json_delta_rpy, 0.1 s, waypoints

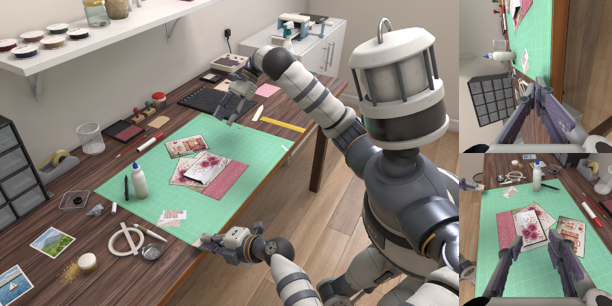R 365 -517 153, 62 35 -71, 49 -87 0, 48. L 500 -93 40, 61 -66 -44, -30 33 -90, 1. Camera 542 493 763, -15 -79 -60, -98 20 -3

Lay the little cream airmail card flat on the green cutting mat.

{"right": {"position": {"x": 0.2, "y": -0.3, "z": -0.2}}, "left": {"position": {"x": -19.7, "y": -47.2, "z": 9.0}, "rotation": {"roll": 1.3, "pitch": 0.7, "yaw": -7.6}, "grip": 0.00}}
